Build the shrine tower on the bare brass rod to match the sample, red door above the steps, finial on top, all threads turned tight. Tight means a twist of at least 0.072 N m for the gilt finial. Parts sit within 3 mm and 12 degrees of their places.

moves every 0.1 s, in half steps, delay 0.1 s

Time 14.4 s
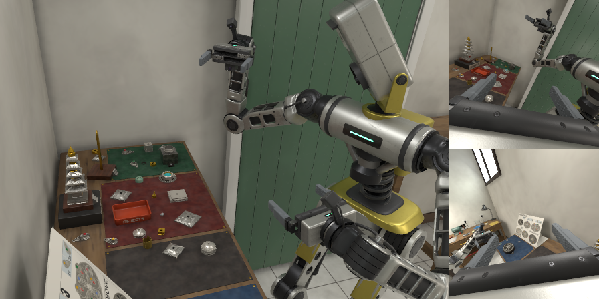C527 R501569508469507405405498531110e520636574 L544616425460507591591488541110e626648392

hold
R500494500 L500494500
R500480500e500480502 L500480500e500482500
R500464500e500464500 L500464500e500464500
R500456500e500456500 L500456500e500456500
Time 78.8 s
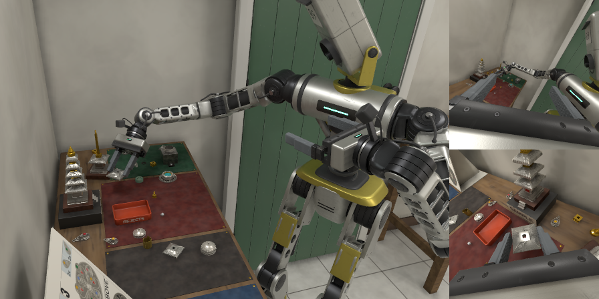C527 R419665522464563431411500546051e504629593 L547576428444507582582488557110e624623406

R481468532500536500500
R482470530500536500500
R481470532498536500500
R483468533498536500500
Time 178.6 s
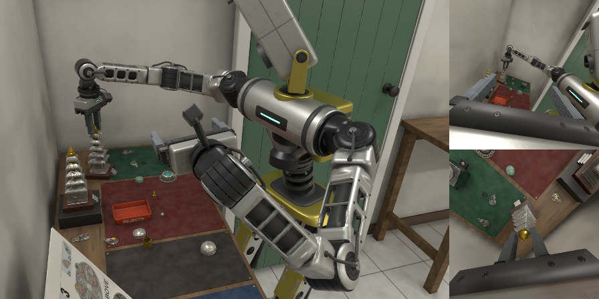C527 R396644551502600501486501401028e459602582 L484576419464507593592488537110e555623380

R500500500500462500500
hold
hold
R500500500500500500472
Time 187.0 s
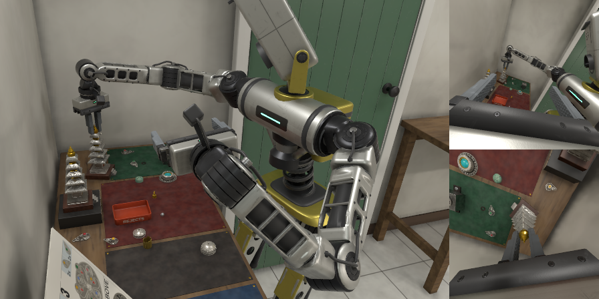C527 R396645551501600501424502435019e459602582 L485576419464507593592488537110e555623380

R500508500502610500500
R500508502502610500500
R500508502502610500500
R500508500502610500500
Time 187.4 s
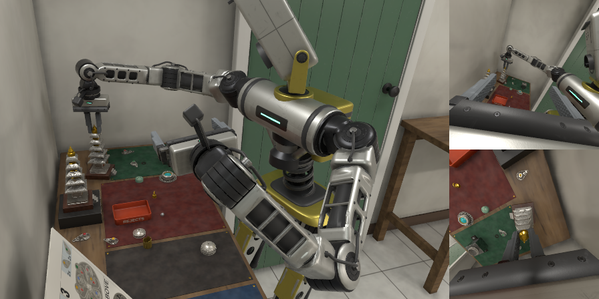C527 R396645551502600501401501512019e459602582 L485576419464507593592488537110e555623380

R500508500502610500500
R500508500502610500500
R500508500502610500500
R500508500502610500500
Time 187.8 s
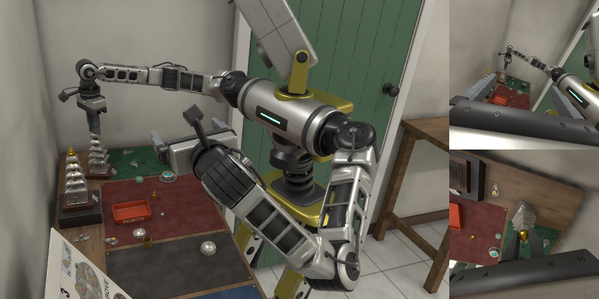C527 R396645551501600501442500582019e459603582 L485576419464507593592488537110e555623380

R502508500502608499500
R502508500502608499500
R500508500502610500500
R500508500504610501500
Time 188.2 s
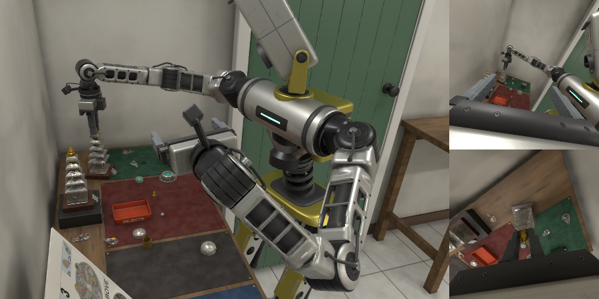C527 R396645551501600501521499598019e459603582 L484576419464507593592488537110e555623380

R500508500502610499500
R500508500502610500500
R500508500502610500500
R500508500502610500500
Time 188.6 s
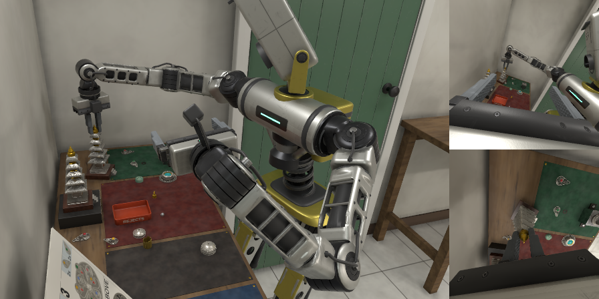C527 R396645551501600501586498550019e459604582 L485576419464507593592488537110e555623380

R500508500502610500500
R500506498502610500500
R500506500502610500500
R500504500502608500500
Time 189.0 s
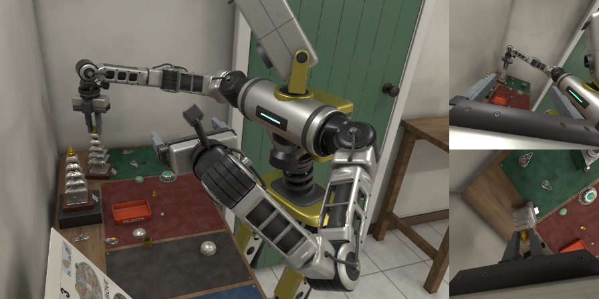C527 R396645551502600501595499470019e459604581 L484576419464507593592488537110e555623380

R500504500502584500500
R500504500500542500500
hold
hold
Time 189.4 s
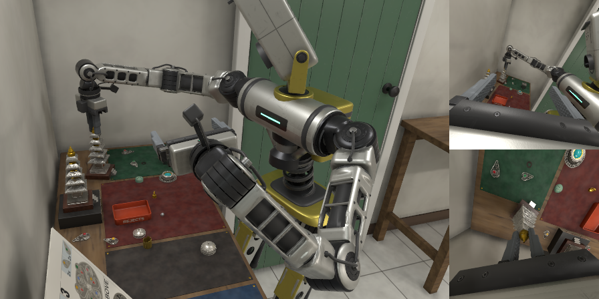C527 R396645551502600501577499436019e459604581 L484576419464507593592488537110e555623380

R500504500500500500510
R500504500500500500509
R500500500500492500500
R500498500498454500500
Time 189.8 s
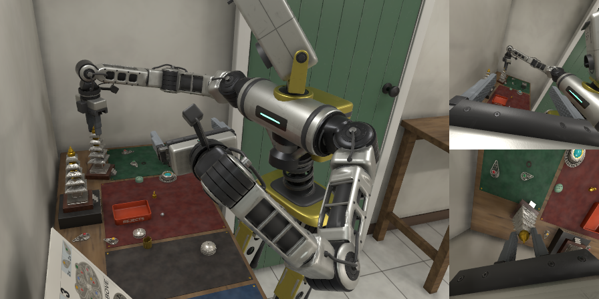C527 R396645551502600501579499438028e459604581 L484576419464507593592488537110e555623380

R498498500498414500500
R500498500498396500500
R500500498499392498500
R500500500499390498500
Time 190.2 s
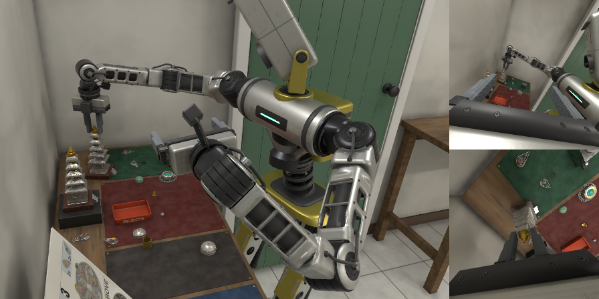C527 R396645551502600501600498506028e458604581 L484576419464507593592488537110e555623380

R500500500498390500500
R500500500498392500500
R500500500498392500500
R500500500498390500500
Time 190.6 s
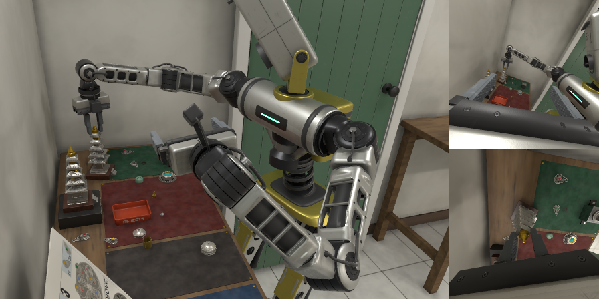C527 R396645551502600501563498578028e459603582 L484576419464507593592488537110e555623380

R500500500498390500500
R500500500499392498500
R500500500499392498500
R500502500497392497500
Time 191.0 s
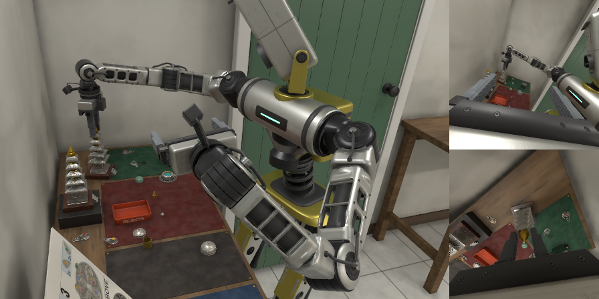C527 R396645551502600502485499599028e459603582 L484576419464507593592488537110e555623380

R500500500496392499500
R500500500498390500500
R500500500498390500500
R500500500498392500500
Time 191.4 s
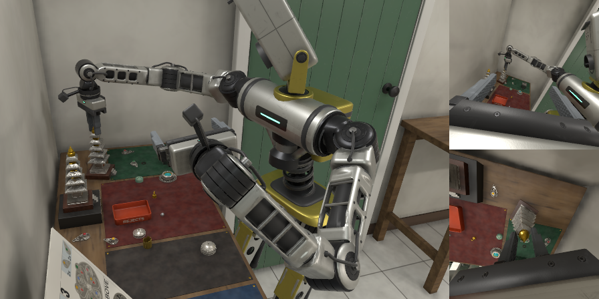C527 R396645551502600501417501555028e459603582 L484576419464507593592488537110e555623380

R500500500499392498500
R500500500499392498500
R500500500496392499500
R500500500496390499500
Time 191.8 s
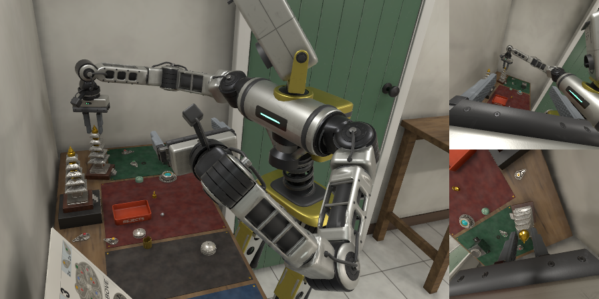C527 R396645551502600501406502466028e459602582 L484576419464507593592488537110e555623380

R500500500499390498500
R498500500499392498500
R500500500498400500500
R500500500498438500500
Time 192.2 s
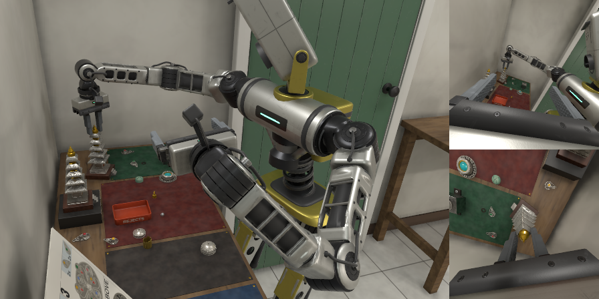C527 R396645551502600501450502413028e459602582 L484576419464507593592488537110e555623380

R500500500500478500500
hold
R500500500500500500472
hold
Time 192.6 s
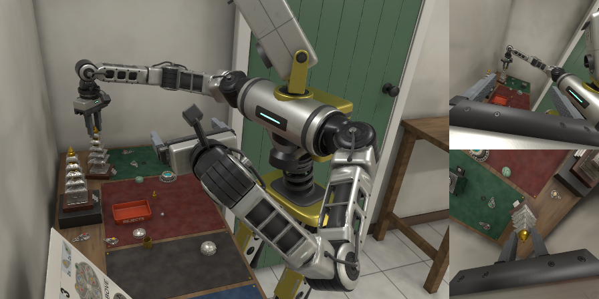C527 R396645551502600501459502409027e459602582 L484576419464507593592488537110e555623380

hold
hold
R500502500500504500500
R500506500500516500500
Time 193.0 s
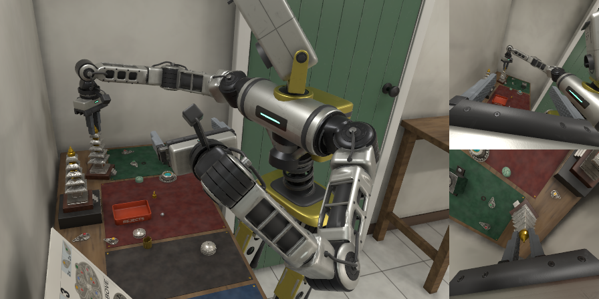C527 R396645551502600501458502409019e459602582 L484576419464507593592488537110e555623380

R500512500500534500500
R500512500502562500500
R500512500502588500500
R500512500502598500500
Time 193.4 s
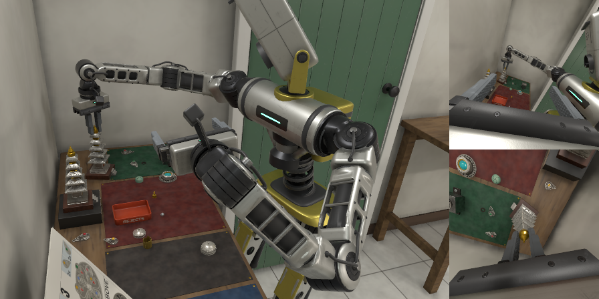C527 R396645551501600501423502436019e459602582 L485576419464507593592488537110e555623380

R500512500502600500500
R500512500502602500500
R500512500502602500500
R500512500502600500500
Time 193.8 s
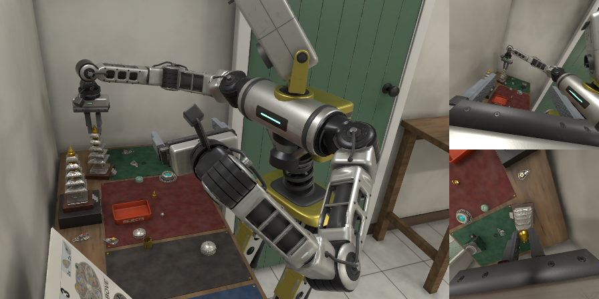C527 R396645551501600501400501507019e459602582 L485576419464507593592488537110e555623380

R500512500502600500500
R500512500502602500500
R500512500502602500500
R500512500502602499500
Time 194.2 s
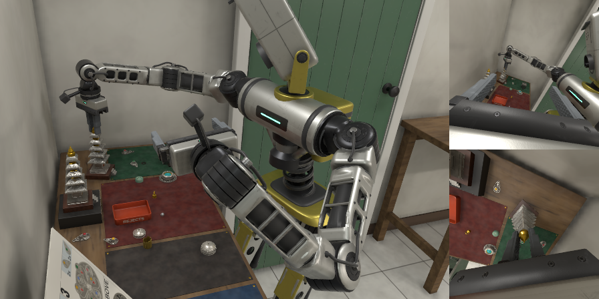C527 R396645551501600501440500580019e459603582 L485576419464507593592488537110e555623380

R500512500502602499500
R500512500502600500500
R500512500502600500500e501498502
R500512500502602500500e500494502
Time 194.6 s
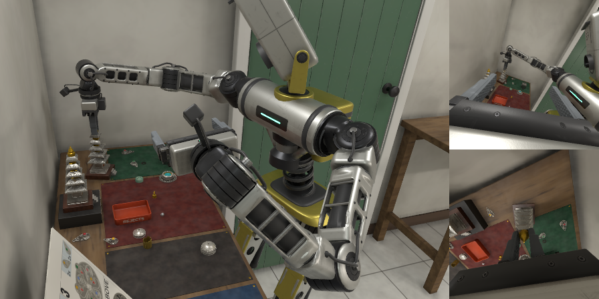C527 R396645551501600501502499600019e459603582 L485576419464507593592488537110e555623380

R500510500502602499500
R500510500502602499500
R500510500502594500500
R500510500502558500500
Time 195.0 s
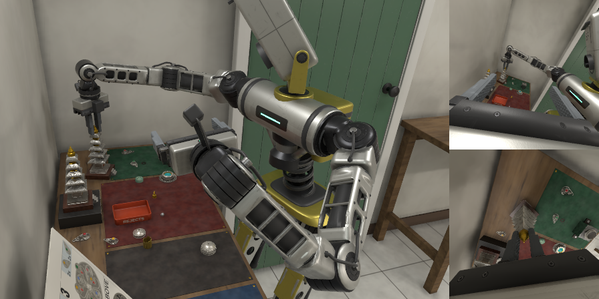C527 R396645551502600501570498572019e459603582 L485576419464507593592488537110e555623380

R500510500500522500500
hold
hold
R500508500500500498500
R500504500500500498510
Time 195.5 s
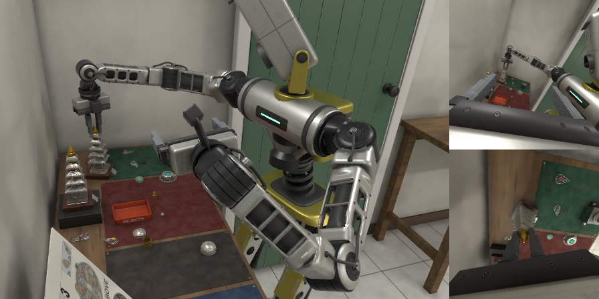C527 R396645551501600501576498565019e459603582 L485576419464507593592488537110e555623380

R500504500500500498508
hold
hold
R500502500500496500500
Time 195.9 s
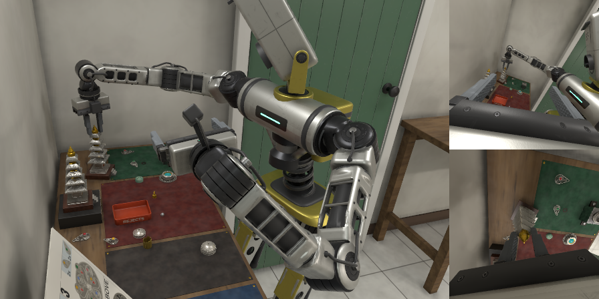C527 R396645551502600501576498565028e459603582 L484576419464507593592488537110e555623380

R500498500500484500500
R500496500500468500500
R500496500498442500500
R500498500498420500500
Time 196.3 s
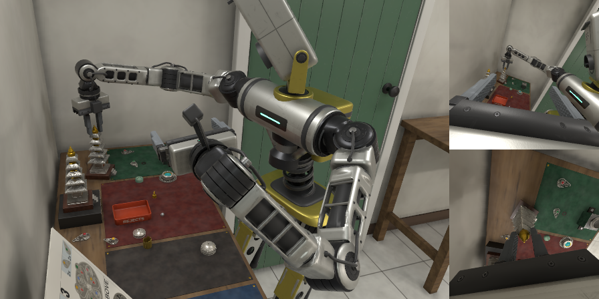C527 R396645551502600501563498578027e459603582 L484576419464507593592488537110e555623380

R500498500498410500500
R500498500498414500500
R500500500498446500500
hold
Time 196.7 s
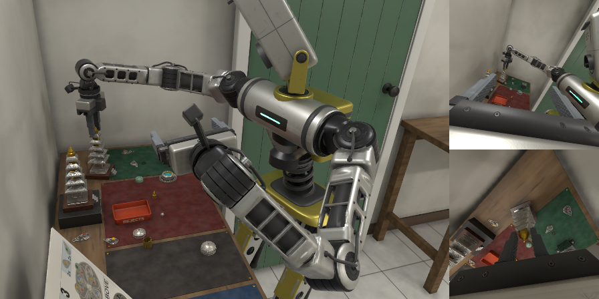C527 R396645551502600501503499600027e459602582 L484576419464507593592488537110e555623380

hold
R500500502500500500472
hold
R500500500
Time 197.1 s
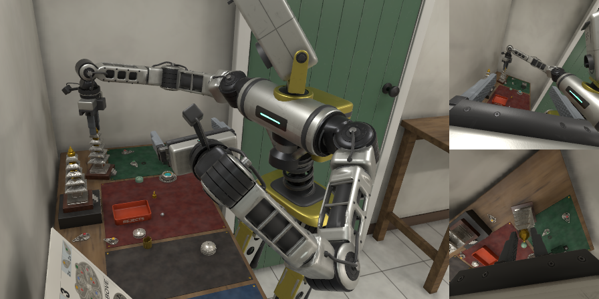C527 R396645551502600501502499600027e459602582 L484576419464507593592488537110e555623380

hold
hold
hold
hold
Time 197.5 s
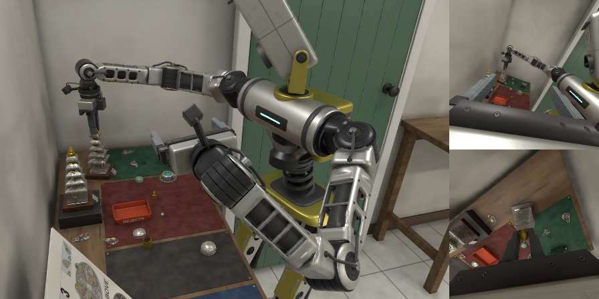C527 R396645551502600501502499600019e459602582 L485576419464507593592488537110e555623380

R500504500
R500506500
R500508500
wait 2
R500508500502524499500
R500508500502546499500
R500506500500554500500
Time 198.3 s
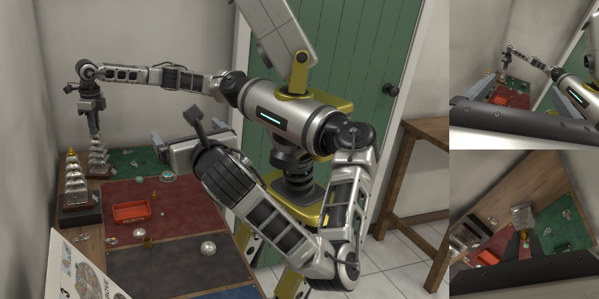C527 R396645551502600501519498598019e458602582 L485576419464507593592488537110e555623380

R500506500500554500500
R500506500502554500500
R500506500502556500500
R500506500502556500500
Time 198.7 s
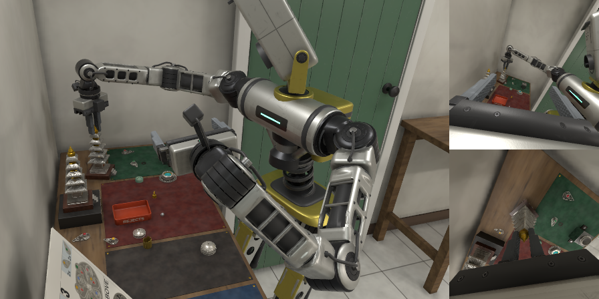C527 R396645551502600501556498583019e459602582 L484576419464507593592488537110e555623380

R500506500500552500500
R500506500500532500500
R500506500500512498500
hold
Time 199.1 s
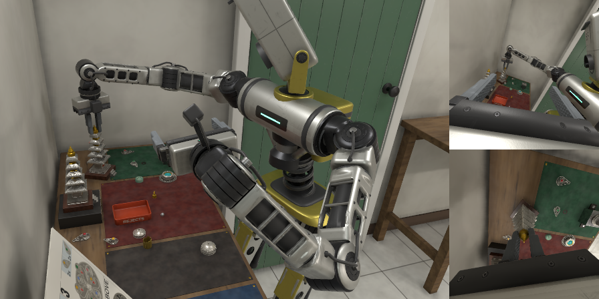C527 R396645551502600501574498567019e459603582 L484576419464507593592488537110e555623380

hold
hold
R500506500500502500525
hold
hold
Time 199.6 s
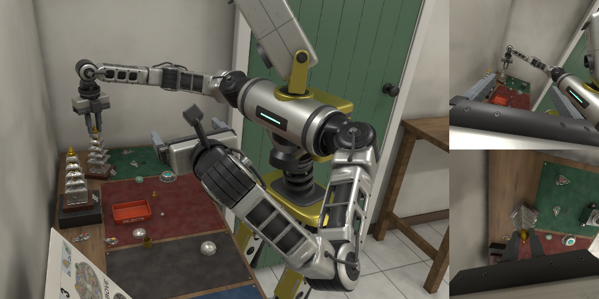C527 R396646551502600501575498566044e459603582 L484576419464507593592488537110e555623380

hold
R500496500
R500484500
R502468500
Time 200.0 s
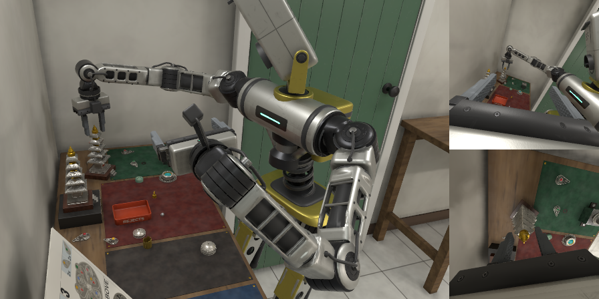C527 R396644551502600501575498566044e459603582 L484576419464507593592488537110e555623380

R507448498501500502500
R518434494503500505500
R545452485505500514500
R572478477507500522500
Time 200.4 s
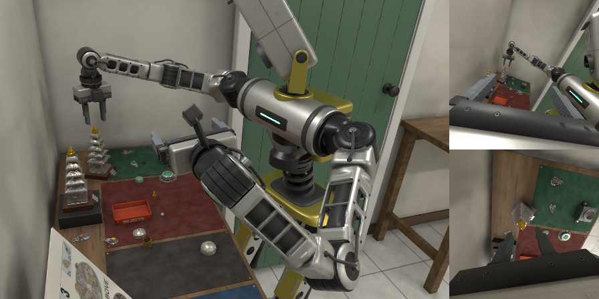C527 R401633550496600503575501566044e461598585 L484576419464507593592488537110e555623380

R587490473506500526500
R590492470506498526500
R587494469506498524500
R577496472505500520500
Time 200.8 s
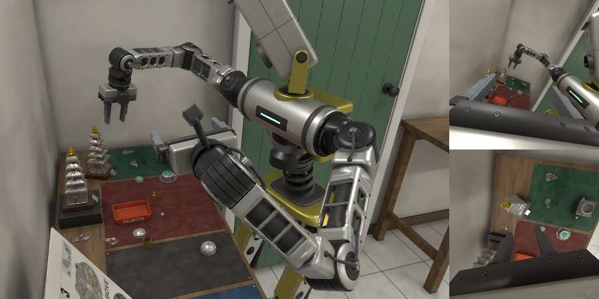C527 R422630543474596509573513567044e476583596 L484576419464507593592488537110e555623380

R557496480502500515500e529480514
R536498487501500511500
R518500494
hold
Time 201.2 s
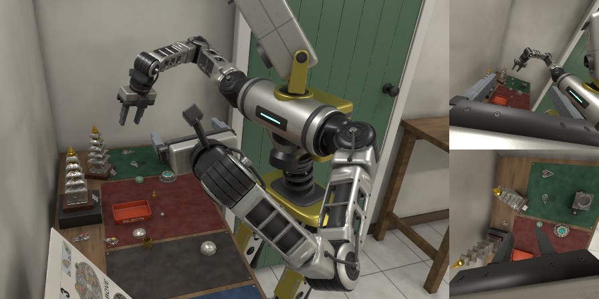C527 R429630540467594511572517567044e480580598 L484576419464507593592488537110e555623380

R500500500
R500500500500500500500
hold
hold
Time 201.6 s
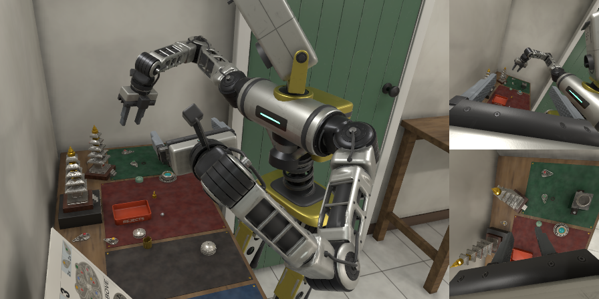C527 R429630540467594511572517567044e480580598 L484576419464507593592488537110e555623380

hold
hold
hold
hold
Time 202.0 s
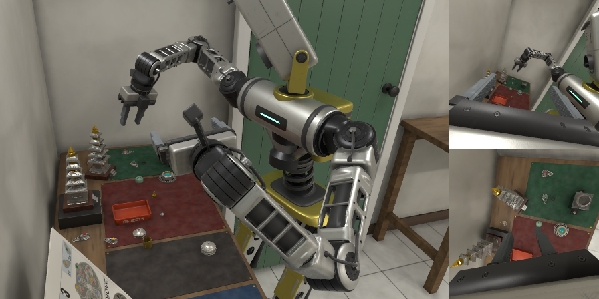C527 R429630540468594511572517567044e480580598 L484576419464507593592488537110e555623380

done
